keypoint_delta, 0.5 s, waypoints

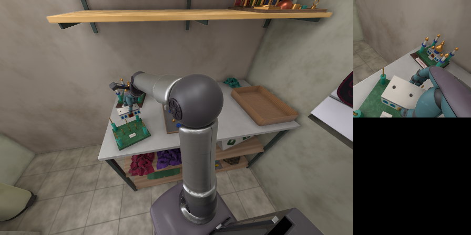R -271 438 505, -24 95 -21, -53 5 85, 48, tips 15 15 124, 23 78 125, 6 78 125, -10 42 56, -22 41 51. Base. Camera 1466, 0 71 71, 100 0 0

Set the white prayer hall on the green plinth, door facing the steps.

R464516489493501511507499485t503538489i499480496m500481494r499500501l500500500 B500501500
